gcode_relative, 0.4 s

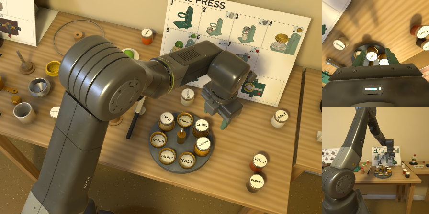R 565 237 106, -1 0 -100, 38 -92 0, 60. Base. Camera 296 -161 957, 12 48 -87, 97 -26 0

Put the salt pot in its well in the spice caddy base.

G91 G1 X86.9 Y-7.6 Z12.6
